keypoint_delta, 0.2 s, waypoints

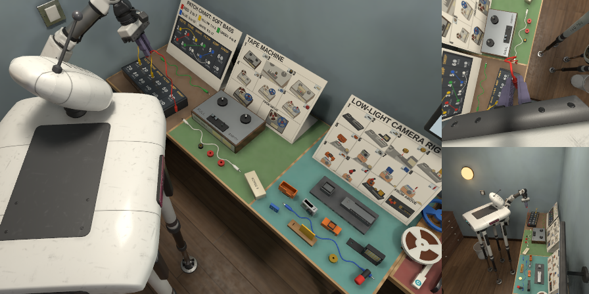R -272 746 956, 34 93 -13, -36 0 -93, 10. Base. Camera 1129, -1 82 58, 100 1 0

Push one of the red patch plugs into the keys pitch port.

R489502519498499489506499507 B500500500
